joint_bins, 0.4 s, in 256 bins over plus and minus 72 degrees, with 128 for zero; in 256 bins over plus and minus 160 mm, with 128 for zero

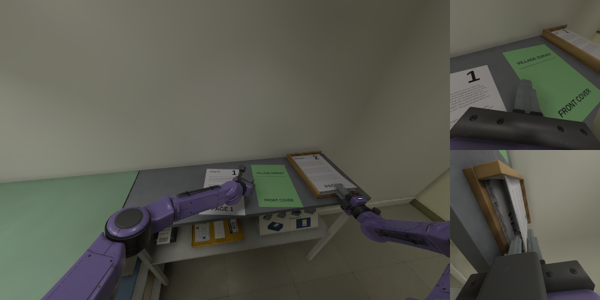R joints 111 72 4 74 -94 65 -94, 542 -642 913, 100 -7 -7, 7 0 100, 13. L joints 79 -5 75 60 22 25 60, 632 -220 930, 62 -63 -47, -72 -70 0, 0. Torso joints 778. Base. Camera 137 -13 1509, 80 -12 -59, -15 -99 0

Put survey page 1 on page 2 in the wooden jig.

137 133 121 132 124 127 127 34 128 128 128 128 128 128 128 0 128 128 128 128
